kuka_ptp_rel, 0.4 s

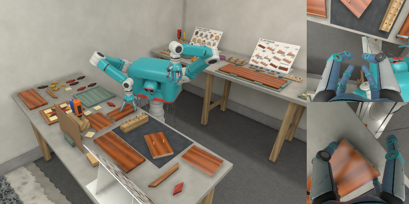R joints 121 41 -106 126 105 -56 29, 320 -86 17, -1 -1 -100, 36 93 -1, 114, tips 0 -64 124, 83 0 118, 0 63 124, -92 0 112. L joints 156 77 -114 96 -44 104 -9, 367 295 347, 1 -1 -100, 61 -79 1, 30, tips 0 22 123, 22 0 123, 0 -22 123, -22 0 123. Torso joints 319. Base. Camera 1568 715 967, -77 -37 -52, -42 91 -2

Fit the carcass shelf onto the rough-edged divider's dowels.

R: PTP_REL {A1 2.58, A2 4.49, A3 4.19, A4 -1.91, A5 7.17, A6 -5.77, A7 -6.05}
R: GRIP(99.5)
R: SET_index({index_x -3.8, index_y 0.0, index_z 1.2})
R: SET_ring({ring_x 5.7, ring_y 0.0, ring_z 3.3})
L: GRIP(30.4)
